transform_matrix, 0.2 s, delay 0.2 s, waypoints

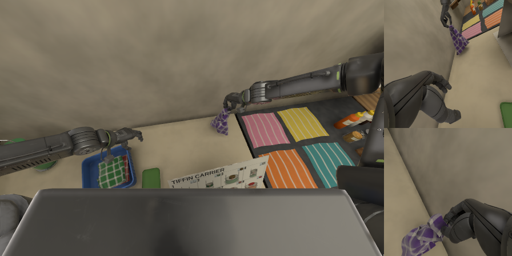R 532 -184 1060, 0 0 -100, 82 58 0, 1, tips 14 34 103, 19 47 105, 5 48 104, -9 36 47, -18 35 43. L 348 258 1042, 0 0 -100, -77 64 0, 45, tips 12 -10 105, 20 -68 106, 5 -68 105, -8 -34 55, -18 -32 50. Base. Head 0 60. Camera 120 1 1577, 50 0 -87, 0 -100 0
right matrix: -0.579 0.816 0.004 0.532 0.816 0.579 0.002 -0.184 -0.001 0.004 -1.000 1.060; gripper: 0.001; thumb: 0.014 0.034 0.103; index: 0.019 0.047 0.105; middle: 0.005 0.048 0.104; ring: -0.009 0.036 0.047; little: -0.018 0.035 0.043
left matrix: -0.641 -0.767 -0.001 0.348 -0.767 0.641 0.000 0.258 0.001 0.001 -1.000 1.042; gripper: 0.045; thumb: 0.012 -0.010 0.105; index: 0.020 -0.068 0.106; middle: 0.005 -0.068 0.105; ring: -0.008 -0.034 0.055; little: -0.018 -0.032 0.050
base: 0.000 0.000 0.000
head: 0.000 1.046

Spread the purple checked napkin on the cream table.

right matrix: -0.582 0.813 0.002 0.532 0.813 0.582 0.002 -0.184 0.001 0.003 -1.000 1.060; gripper: 0.000; thumb: 0.014 0.045 0.098; index: 0.018 0.040 0.102; middle: 0.005 0.042 0.102; ring: -0.009 0.037 0.047; little: -0.018 0.035 0.042
left matrix: -0.641 -0.768 0.000 0.347 -0.768 0.641 0.001 0.258 -0.001 0.001 -1.000 1.042; ring: -0.008 -0.034 0.054; little: -0.018 -0.032 0.049
base: 0.000 0.000 -0.001
head: 0.002 1.046
